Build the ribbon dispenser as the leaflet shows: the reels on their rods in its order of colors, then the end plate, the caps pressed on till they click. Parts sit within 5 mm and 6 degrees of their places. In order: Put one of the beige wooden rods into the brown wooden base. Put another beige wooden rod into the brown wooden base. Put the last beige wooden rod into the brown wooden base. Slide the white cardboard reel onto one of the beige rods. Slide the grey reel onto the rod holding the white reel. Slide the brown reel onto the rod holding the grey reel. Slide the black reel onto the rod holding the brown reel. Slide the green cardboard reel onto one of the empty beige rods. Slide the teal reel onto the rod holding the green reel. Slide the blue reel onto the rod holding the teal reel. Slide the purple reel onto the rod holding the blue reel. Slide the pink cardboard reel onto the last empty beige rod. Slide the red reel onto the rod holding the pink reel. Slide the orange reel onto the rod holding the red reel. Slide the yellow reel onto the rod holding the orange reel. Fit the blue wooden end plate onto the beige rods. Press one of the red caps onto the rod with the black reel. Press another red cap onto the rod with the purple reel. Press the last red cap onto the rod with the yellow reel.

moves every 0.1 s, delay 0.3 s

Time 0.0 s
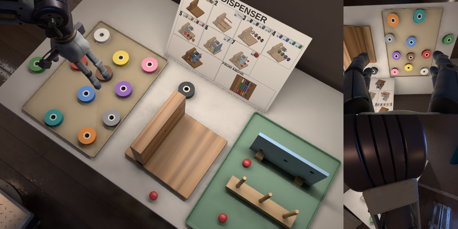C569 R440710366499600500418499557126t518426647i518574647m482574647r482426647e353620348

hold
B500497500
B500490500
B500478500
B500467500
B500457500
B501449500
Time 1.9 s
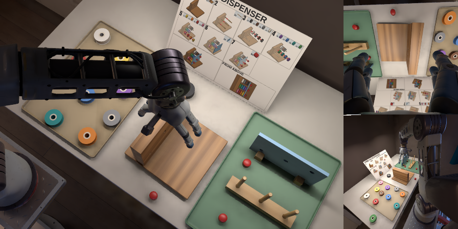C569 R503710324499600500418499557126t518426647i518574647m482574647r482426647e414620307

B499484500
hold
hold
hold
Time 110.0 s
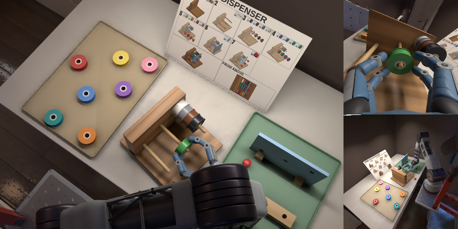C569 R514758323434511574567463565056t519464646i518535646m482534647r482466646e527662272

R515486490496503500500
R518472492492505500500
R518461496489507500500
R514449501486509500500
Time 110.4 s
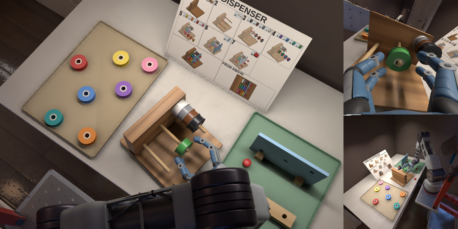C569 R518755319435513575568465564065t519459646i518540646m482541646r482459646e526659269

R509445506485511501500
R501443511485512501500
R495445514485512501500
R485449519484511501500
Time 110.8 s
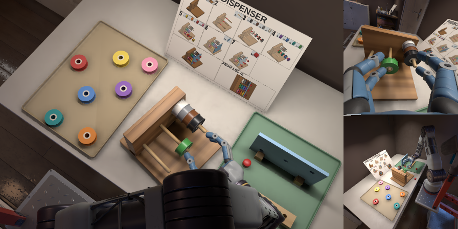C569 R524736319445527579576477561065t519459646i518540646m482541646r482459646e508640266

R476456523484511500500
R465466526485511500500
R457475527485511501500
R452485528485511501500
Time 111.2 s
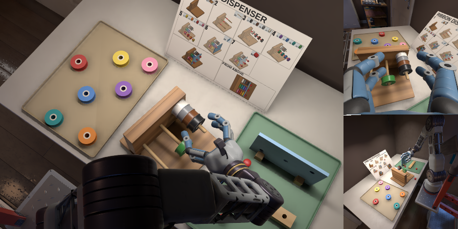C569 R521718326456543579584489553065t519459646i518541646m482541646r482459646e487626266

R450493527485512501500
R449501526485512501500
R448506525484511501500
R447510523484511501500
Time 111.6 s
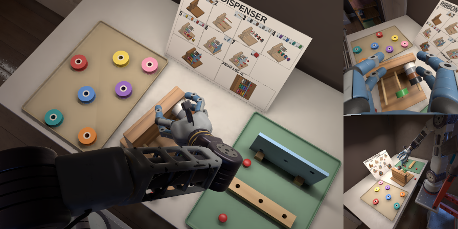C569 R500710338469562572592502538065t519459646i518541646m482541646r482459646e450615264

R448513521485511500500
R450515520485511500500
R452516519486510501500
R454517518487510501500
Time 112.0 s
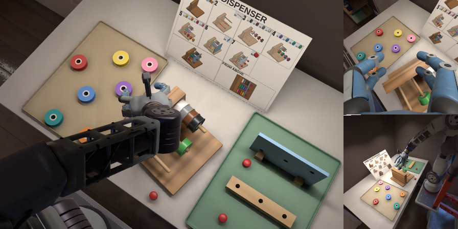C569 R481713346478575562597509524065t519459646i518541646m482541646r482459646e437615257

R455518516487509501500
R456518516487509501500
R457520515488510502500
R456522514487510502500
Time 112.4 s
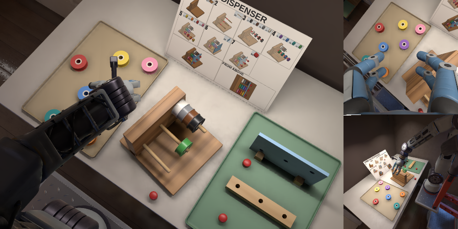C569 R460722354487588546599512505065t519459646i518541646m482541646r482459646e437615253

R454525513486510502500
R452527512486511502500
R452530510485512502500
R452532508485511501500
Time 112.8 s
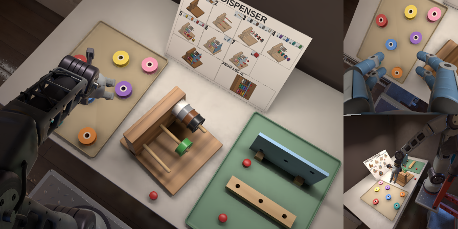C569 R444730359491594532599512491065t519459646i518541646m482541646r482459646e440615261

R453535505484511501500
R455536500485511502500
R459538495485511502500
R464536489486511501500
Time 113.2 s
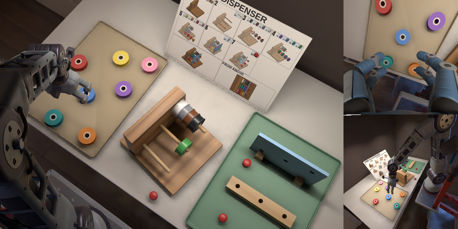C569 R425742362494599512596509473065t519459646i518541646m482541646r482459646e438617282

R471533486487510501500
R481523487491507501500
R490515490494504501500
R496507494
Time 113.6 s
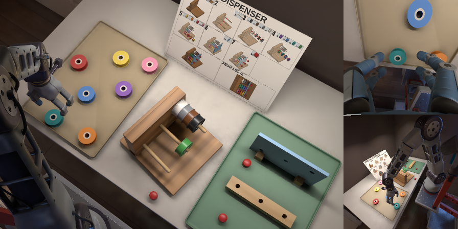C569 R407759358493599490590502456065t519459646i518541646m482541646r482459646e427626305

R499503498
hold
hold
R500506500t500504500i500496500m500496500r500504500
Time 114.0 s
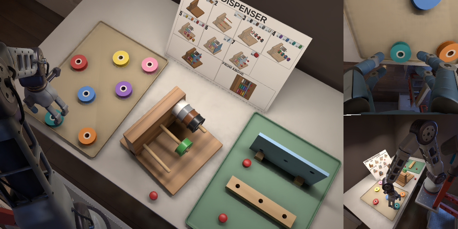C569 R404763355492599485588500452065t519459646i518541646m482541646r482459646e425628308

R500514499t500505500i500495500m500495500r500505500
R499522499t500505500i500495500m500495500r500505500
R499526499t500505500i500495500m500495500r500505500
R500522499t500505500i500495500m500495500r500505500
R500514499500500500500t500504500i500495500m500495500r500505500
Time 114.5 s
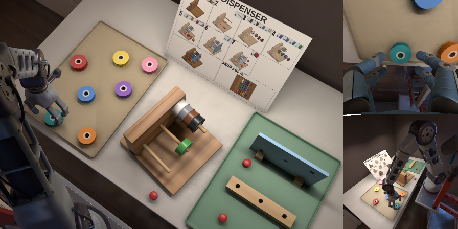C569 R404766355492599485588500453059t519462646i518538646m482538646r482462646e425629310

R500506500t500504500i500495500m500495500r500505500
Rt500504500i500495500m500495500r500505500
Rt500504500i500495500m500495500r500505500
Rt500502500i500497500r500503500
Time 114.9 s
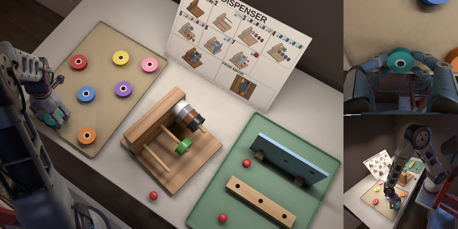C569 R404774354492599485588500453048t519468646i518532646m482533647r482467646e423633316

R500499500t500507498i500489497m500489497r500511497
R500496500t500512497i500481495m500481495r500518495
R501490500t500514496i500480494m500480494r500520494
R503481504502499500500
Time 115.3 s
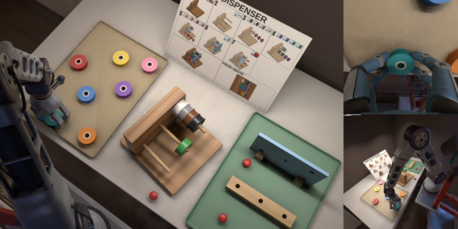C569 R404775354492599485588500452044t519470647i518530647m482530647r482470647e423633317

R507472509504497500500
R515465515508494500500
R524461518511491500500
R533460517513490499500
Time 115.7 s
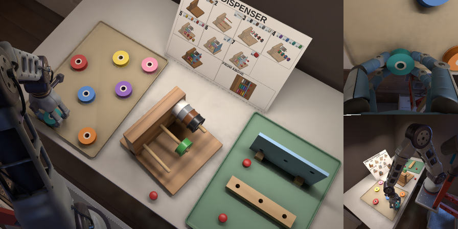C569 R404771355492599486588500453040t519471646i518528646m482528646r482471646e424631314

R539461513514489499500
R543463506515489499500
R546464501515489499500
R548466497515489498500
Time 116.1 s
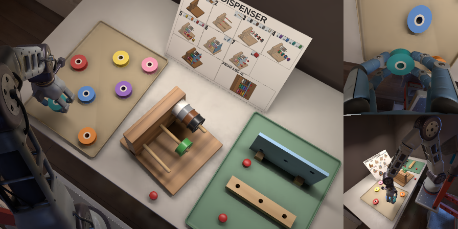C569 R414755362493600499593506463040t519472646i518528646m482528646r482472646e431623300

R550469494515489498500
R550472490515489499500
R549475488514490499500
R547477486513490498500
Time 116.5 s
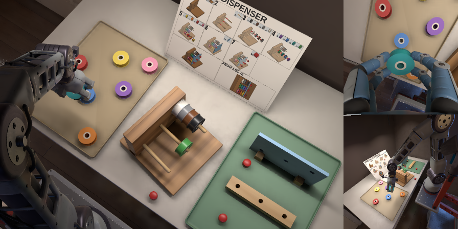C569 R432740364492598519597512481040t519472646i518528646m482528646r482472646e439617281

R545480485512491498500
R544482485512491498500
R544484484512490498500
R546485482512490498500
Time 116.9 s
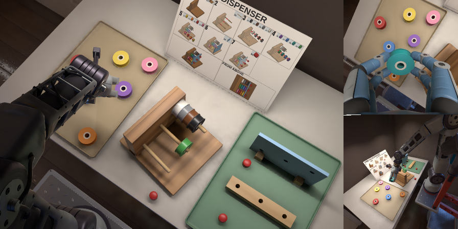C569 R452729360488592538599514498040t519472646i518528646m482528646r482472646e441615264

R548486480513490499500
R550488478514489499500
R552489477514488498500
R553491475515488498500
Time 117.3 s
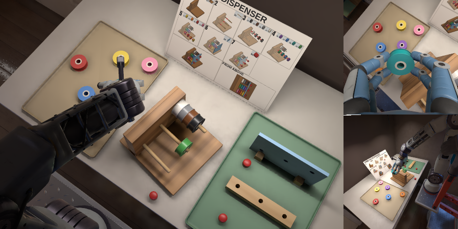C569 R470722354483584552598511513040t519472646i518528646m482528646r482472646e438615257

R553494473515489499500
R552499471515489499500
R551503470515489499500
R549509469515488499500
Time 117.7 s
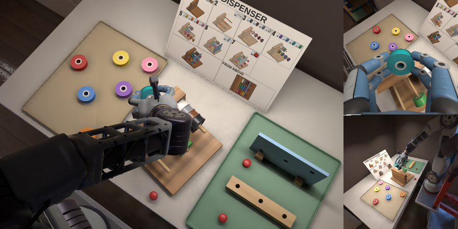C569 R491716345475571565595505531040t519472646i518528646m482528646r482472646e444615263

R547515467515488499500
R542523466515489499500
R537530466515489499500
R530538468515489499500
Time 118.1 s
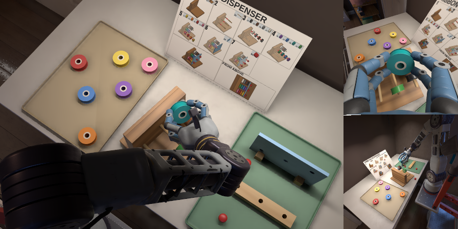C569 R512716332464556575589496546040t519472646i518528646m482528646r482472646e467619267

R523545470514489499500
R514550473514489499500
R507553476515488500500
R501551481514489500500
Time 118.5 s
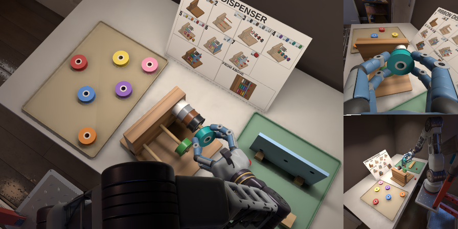C569 R528727319453539579580483557040t519472646i518528646m482528646r482472646e497631264

R498547485512491499500
R496534490509494499500
R496522494506496500500
R498509498
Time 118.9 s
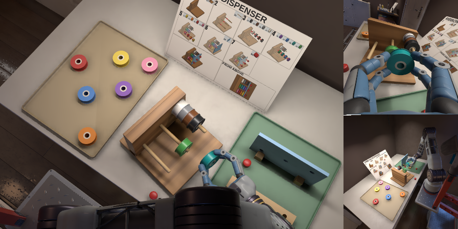C569 R532748308440523577571470564040t519472646i518528646m482528646r482472646e521653260

R499504499500499500500
R500500500
hold
hold
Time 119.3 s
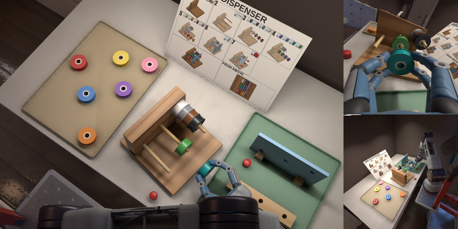C569 R530758305436515575567463565040t519472646i518528646m482528646r482472646e529664259

hold
R496500504
R491500509501500500500
R485499517502499501500
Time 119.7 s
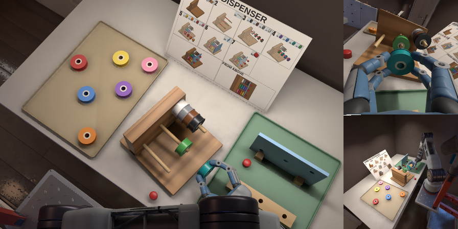C569 R530758305435516575566463565040t519472646i518528646m482528646r482472646e529664259

R480499522502499502500
R479499523
R482499519501500501500
R485500516501500501500
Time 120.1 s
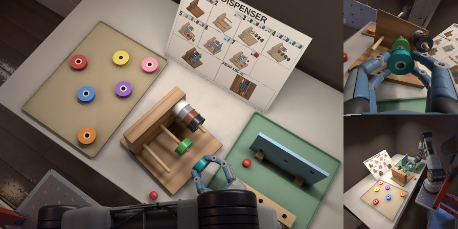C569 R526758310435514574566463565040t519472646i518528646m482528646r482472646e529663261

R487500513
R488500512t499513496i501482495m501481495r501518495
R489499511i501482495m501481495r501518495
R491500509i501482494m501481494r501518495
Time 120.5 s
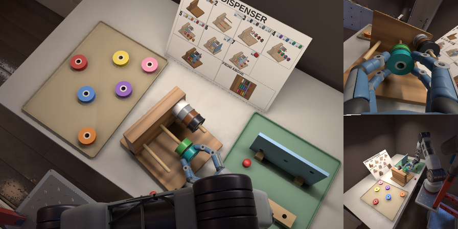C569 R519758318434512574566463565040t519472646i518528646m482528646r482472646e528662268

R494500506i501482494m501481494r501518495
R497500503i501482495m501481495r501518495
Ri501482495m501482495r501519495
Ri501482495m501482495r501519495
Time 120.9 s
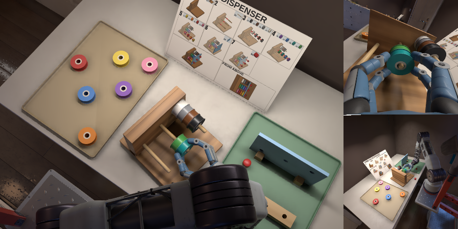C569 R514757322434512574566463565040t519471646i518528646m482528646r482471646e526661272

Ri501482495m501482495r501519495
Ri501482495m501482495r501518495
Ri501482495m501482495r501518495
Ri501482495m501482495r501518495
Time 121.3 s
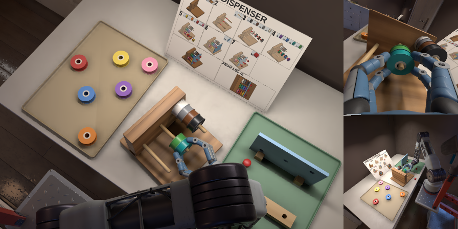C569 R514757323434512574566463565040t519471646i518528646m482528646r482472646e526661272

Ri501482495m501482495r501519495
Ri501482495m501482495r501519495
Ri501482495m501482495r501518495
Rt499512497i501484496m501483496r501517496
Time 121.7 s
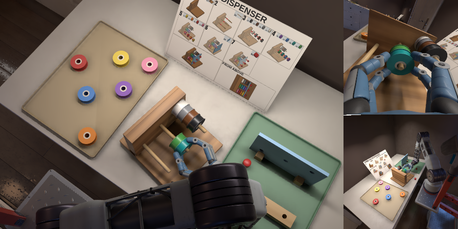C569 R514757323434512574566463565040t519471646i518528646m482528646r482472646e526661272

Rt500505499i501493499m501492499r501508499
R501500499t500499500i500499500m500499500r500500501
Ri500501500m500500499r500499500
Rm500501500
Rt500499500i500501500r500500499
Rt500498500i500501500m500502500r500499500
Rt500494500i500506500m500506500r500494500
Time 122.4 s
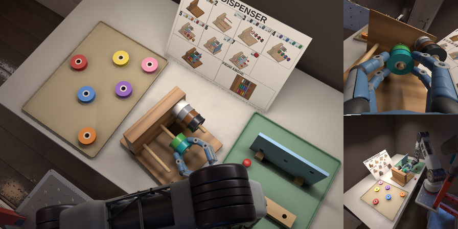C569 R514757322434512574566463565043t519470646i518529647m482530647r482470647e526661272

Rt500491500i500511500m500509500r500490500
R502500498t500492500m500509500
R505500495
R509496491500499499500
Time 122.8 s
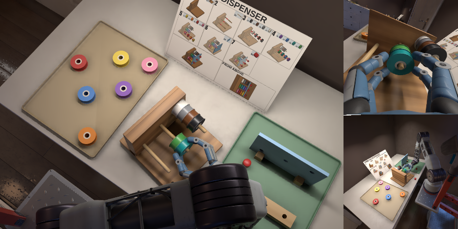C569 R514757322434512574566463565048t519467646i518531647m482532647r482468646e526661272

R511489488499498497500
R509477489499496493500
R505465493498493488500
R496456500498491485500
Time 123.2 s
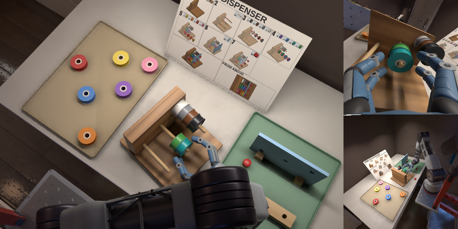C569 R517756320434513574566462565065t519459646i518541647m482541647r482459646e526659269

R487452506497490483500
R478455512497490483500
R471460517498490483500
R465469523498490483500
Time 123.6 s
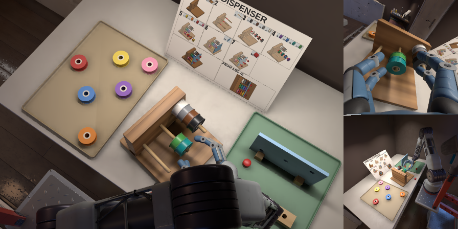C569 R518744317431524568554455571065t519459646i518541647m482541647r482459646e515647269

R461475526497490482500
R458482528497489483500
R457487529497489483500
R456493530498490483500
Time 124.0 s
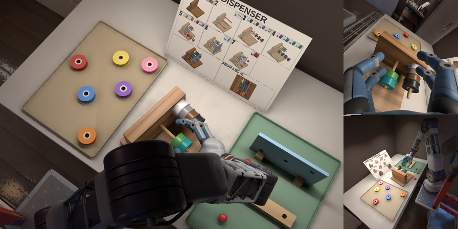C569 R506728324431544557531447579065t519459646i518541647m482541647r482459646e491629273

R456496530498490482500
R456501531498490482500
R456504531497490483500
R456507530497490483500
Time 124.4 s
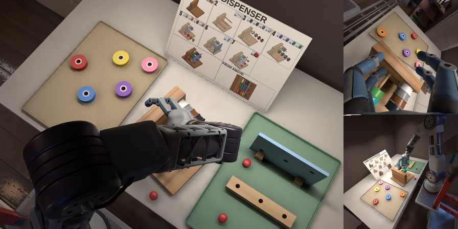C569 R488723335437564544505446584065t519459646i518541647m482541647r482459646e468620275

R457510530498490483500
R457513530498490482500
R458516530498490483500
R458518529498490483500
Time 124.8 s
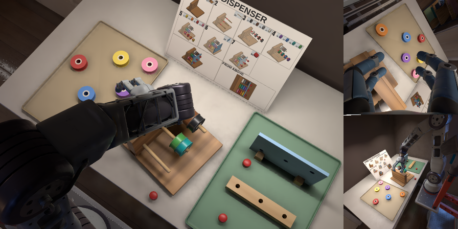C569 R470726347449580532479452585065t519459646i518541647m482541647r482459646e453617274

R460521528498490483500
R461525528498490482500
R462528527498490483500
R464532525498490483500
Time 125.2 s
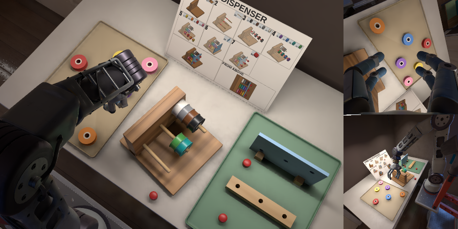C569 R451734360469593522453465581065t519459646i518541647m482541647r482459646e446617279

R467536521498490483500
R472539518498491484500
R479539513499491485500
R486532508499493489500
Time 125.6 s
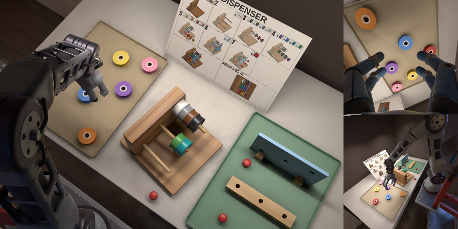C569 R439744370489598516437481575065t519459646i518541647m482541647r482459646e441619291

R492522504500495493500
R497512502500498496500
hold
R500500500500500500500
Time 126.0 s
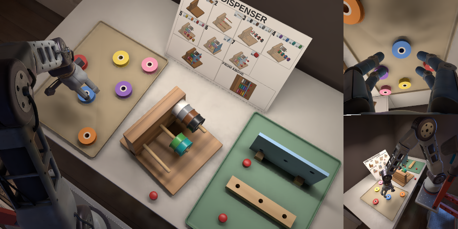C569 R430759375508599513425497566065t519459646i518541647m482541647r482459646e433626307

hold
hold
R501507500t500501500i500499500m500499500r500501500
R502516500t500504500i500496500m500496500r500504500
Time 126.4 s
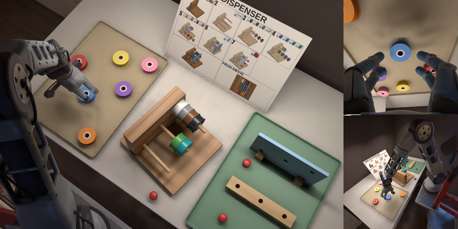C569 R429762376511598513424500565065t519459646i518541647m482541647r482459646e432628310

R502525500t500505500i500495500m500495500r500505500
R501528500t500505500i500495500m500495500r500505500
R500524500t500505500i500495500m500495500r500505500
R500515500t500505500i500495500m500495500r500505500
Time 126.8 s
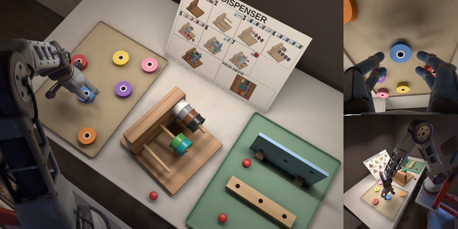C569 R430765376511599513424500565063t519461646i518540647m482540647r482460646e431629312

R500506500t500505500i500495500m500495500r500505500
R499502500t500504500i500495500m500495500r500505500
Rt500504500i500495500m500495500r500505500
R500500500t500504500i500495500m500495500r500505500
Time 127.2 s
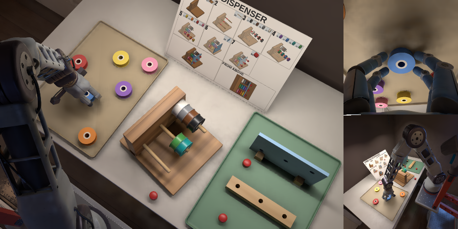C569 R430775376511599513424500565049t519468646i518533647m482533647r482467646e430633319

R501499500t500502499i500496499m500496499
R500496500t500507498i500488497m500488497r500511497
R500490500t500513496i500481494m500481494r500519494
R502478500500501502500t499514496i500480494m500480494r500521493
